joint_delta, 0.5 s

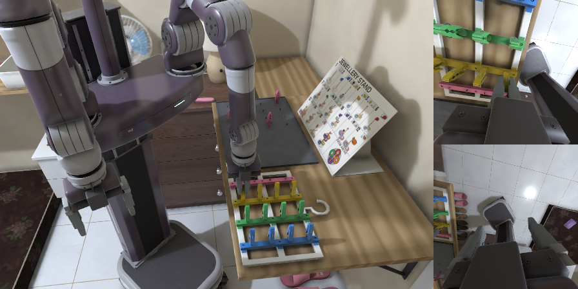R joints 21 24 1 148 1 7 -2, 279 -271 271, 1 0 -100, -34 -94 0, 94. L joints -14 27 70 76 -1 6 -28, 346 118 84, 1 0 -100, -68 -73 -1, 11. Torso joints 886. Base. Camera 743 -407 802, -53 56 -63, 74 67 -3

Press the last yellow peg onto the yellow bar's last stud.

R499499499499499504502500 L499511500493506497495489 T499 B500500500
